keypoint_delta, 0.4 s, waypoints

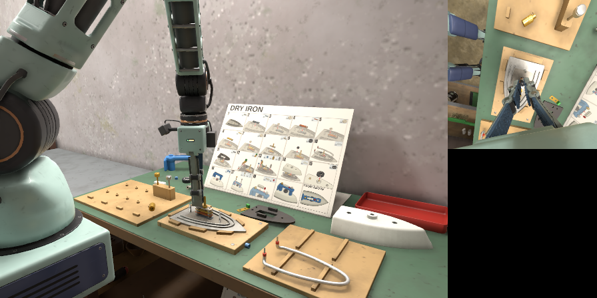R -71 293 733, 0 100 0, 11 0 99, 11. Base. Camera 1204, 0 23 97, 100 2 0

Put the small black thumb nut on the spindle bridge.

R501500500488501516508501484
